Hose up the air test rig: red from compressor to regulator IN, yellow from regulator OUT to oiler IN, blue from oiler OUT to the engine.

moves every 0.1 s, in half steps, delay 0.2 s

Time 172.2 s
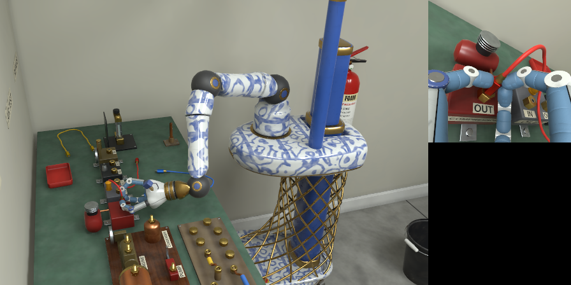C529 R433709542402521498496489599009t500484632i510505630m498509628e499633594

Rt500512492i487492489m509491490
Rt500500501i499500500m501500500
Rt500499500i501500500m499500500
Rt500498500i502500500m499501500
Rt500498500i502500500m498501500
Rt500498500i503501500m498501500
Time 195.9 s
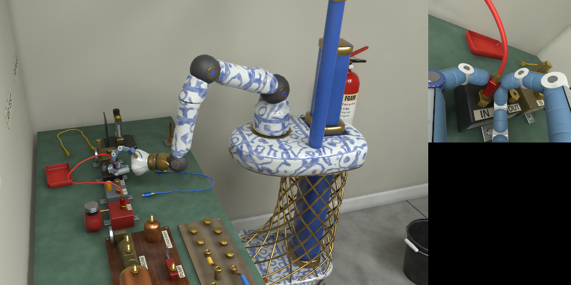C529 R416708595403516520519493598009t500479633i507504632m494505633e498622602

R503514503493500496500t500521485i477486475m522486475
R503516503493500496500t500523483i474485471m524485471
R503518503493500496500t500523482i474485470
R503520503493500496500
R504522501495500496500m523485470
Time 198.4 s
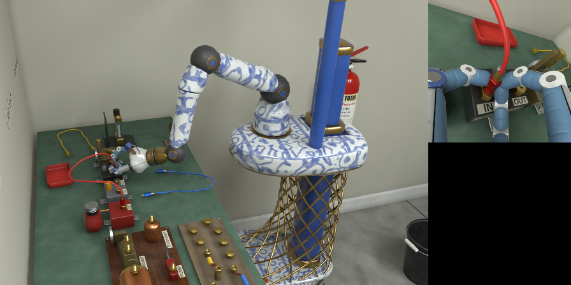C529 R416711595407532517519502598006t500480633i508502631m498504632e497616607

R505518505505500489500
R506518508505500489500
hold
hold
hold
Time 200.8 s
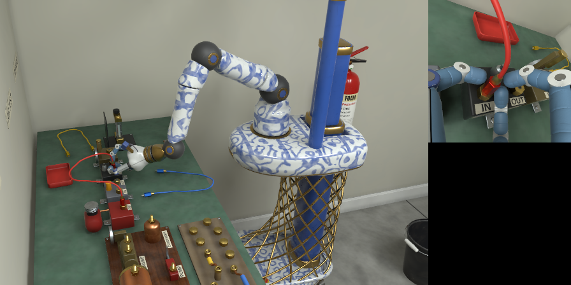C529 R416710596410538518519498598021t500473632i516508632m491507630e498613609

Rt500506500m489503503
Ri499500500m488503504
R502504501m487502504
R502504501t500502500m487502505
R502502501m487502505
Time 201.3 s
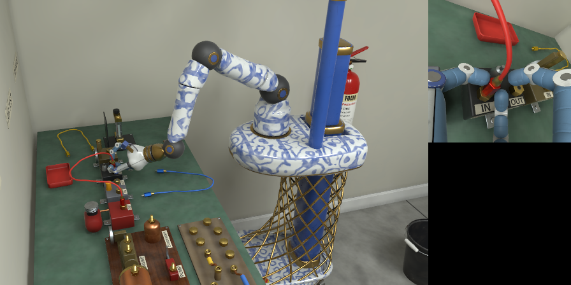C529 R416710595410539518519497598022t500479633i518510633m488510630e499613609

R500502500t500502499m487501505
R500500500
R502498501m491499503
R508494500
R515488498t500497499i503502500m492500501
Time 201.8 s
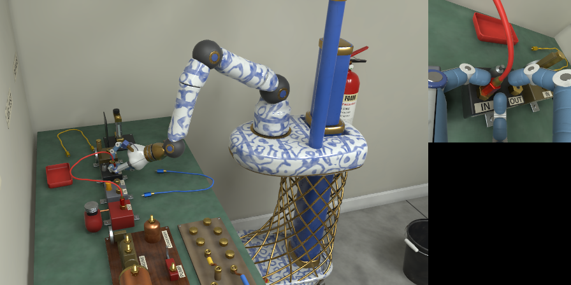C529 R416709595410539519519497598027t500480633i518510632m479513634e499612609

R522480496m497501499
R529468493t500494499i505503500m502502497
R535458493t500495500m505502497
R533454501497500497500i503502500
R529460516490498493500
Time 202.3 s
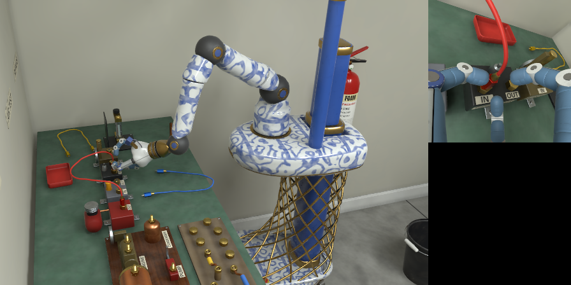C529 R421705595410539518519498598036t500476632i520512632m472512634e502608609

R519470530480498488500
R510482538472498482500
R503488540469500479500
R503490542469504477500
R500490544469506477500
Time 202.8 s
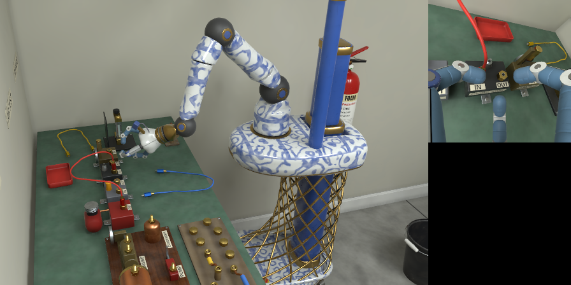C529 R427696599413548511517509598039t500473632i523514633m476514632e509595619

R498488545469506477500
R495486546469508477500
R493486548470510475500
R492486550472512476500
R492486552474514474500
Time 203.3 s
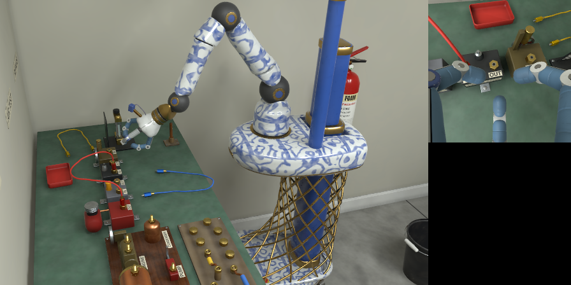C529 R427694609423564500525529592039t500473632i523514633m476514632e514586634

R489488553476514473500
R486486552477514471500
R483482553479514471500e503508445
R485480556483514470500
R484484566489516466500
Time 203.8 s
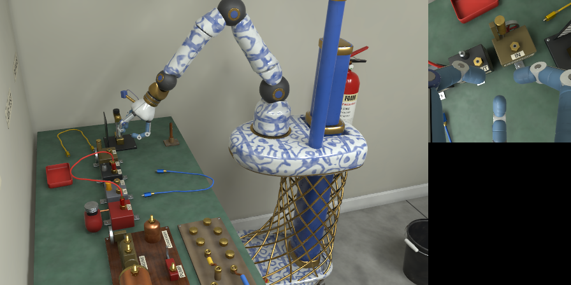C529 R425691623441580490545543578039t500473632i523514633m476514632e519583635

R480484563491518464500
R482486559495520465500
R482486559499520466500
R483484555503518466500
R484486552505518466500
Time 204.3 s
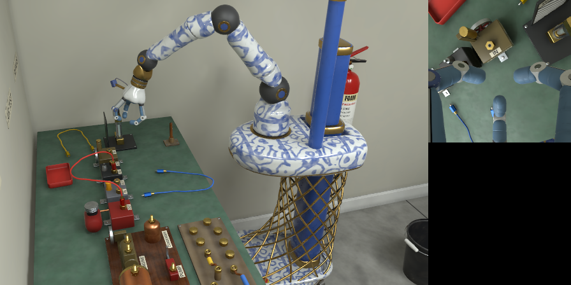C529 R421687638464593487567535565039t500473632i523514633m476514632e512589629

R485488548507520469500
R486488542509520469500
R491490533509516475500
R494494521509512484500
R497496512505508489500
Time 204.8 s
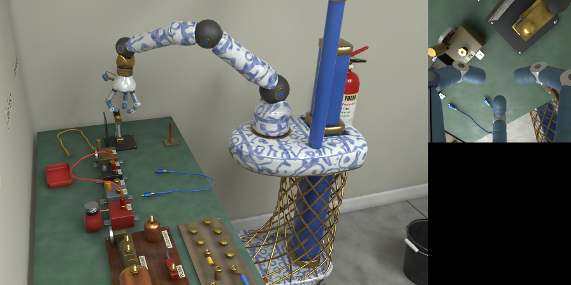C529 R418683651489599494583512554039t500473632i523514633m476514632e498603630

hold
hold
hold
hold
hold
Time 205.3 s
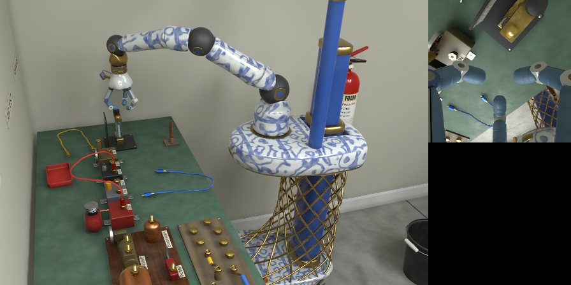C529 R417682655501600500588500548039t500473632i523514633m476514632e493608631

B502499500
B508498500
B517495500
B525492500
B532490500
B536489500
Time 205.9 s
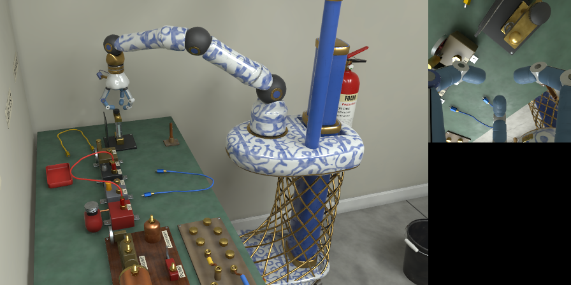C529 R412682655500600500588500548039t500473632i523514633m476514632e490608631

B539488500
B539488500
B538489500
B533490500
B526492500
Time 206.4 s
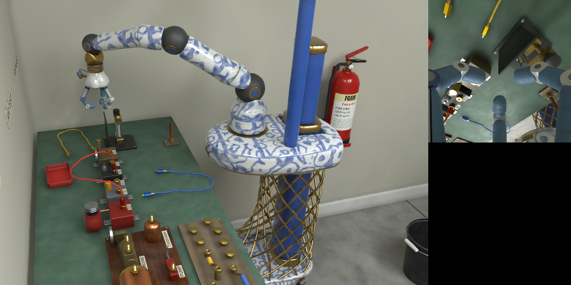C529 R394682656500600500588500548039t500473632i523514633m476514632e471608633

B518494500
B510497500
hold
hold
hold
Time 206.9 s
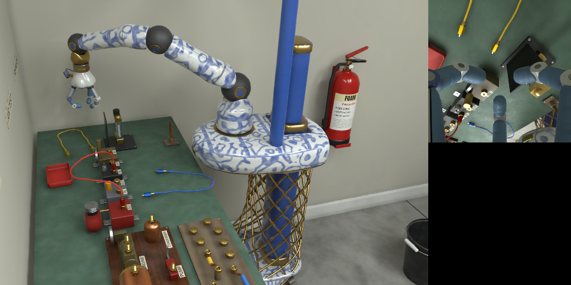C529 R381682657501600500588500548039t500473632i523514633m476514632e458608634

hold
hold
hold
R501512498
R497528495499500502500
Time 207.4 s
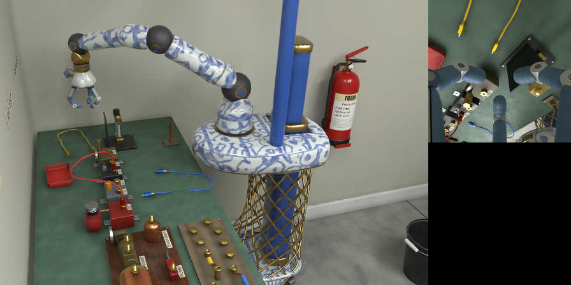C529 R381682657500600500588500548039t500473632i523514633m476514632e458608634

R494552490499498502500
R495572488499498502500
R495590486499498504500
R500600485501498504500
R510596494
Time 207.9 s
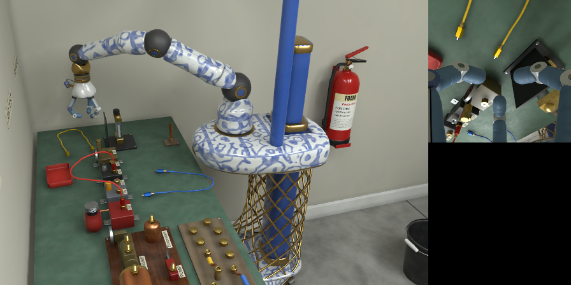C529 R380695655499600499587501549039t500473632i523514633m476514632e456611632

R518582503502500501500
R517560507501500498500
R511538505501500496500
R505518504
hold
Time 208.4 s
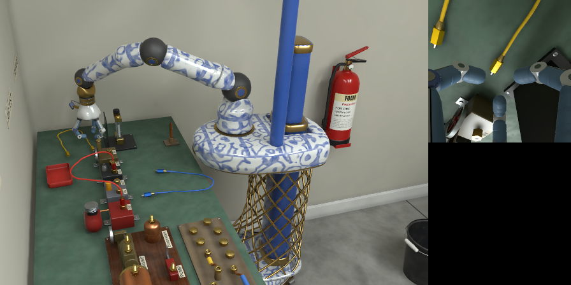C529 R383715654499600500587501549039t500473632i523514633m476514632e453618630

hold
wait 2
R500510500
R500522500
R498538499
R498548499
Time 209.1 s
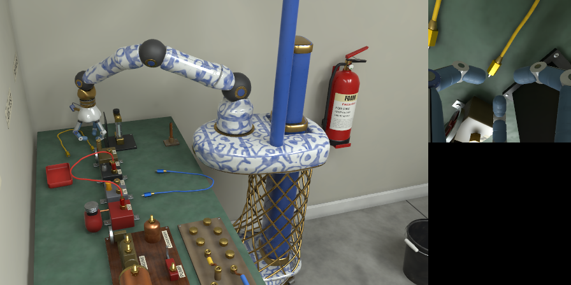C529 R383718655500600500587500549039t500473632i523514633m476514632e452619630

R500546500
R501534502
R502522501
R500516500
hold
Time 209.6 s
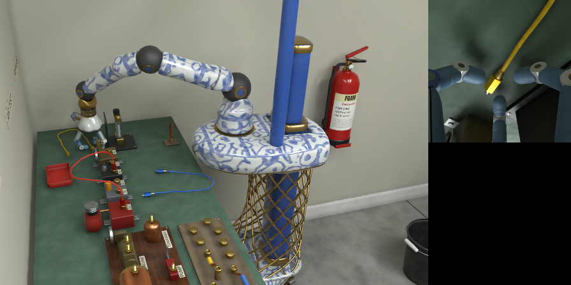C529 R383728655500600500587500549039t500473632i523514633m476514632e449625631

hold
Rt500503501i498498501m502499501
R500500500t500501500i499499500m501499500
Rt500503499i496497498m504498498
Rt500505498i494496497m507496497
Rt500505498i494496497
Rt500504499i495497498m505497498
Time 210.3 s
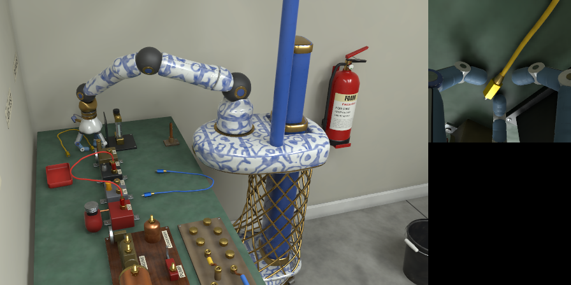C529 R383730655500600500587500549033t500475631i521512631m479512631e449626631

Rt500503500i496498499m503498499
Rt500501502i500500503m500500503
Rt500499502i499500503m501500503
Rt500497502i499499503m499501503
Ri497498501m497501501
Ri496498501
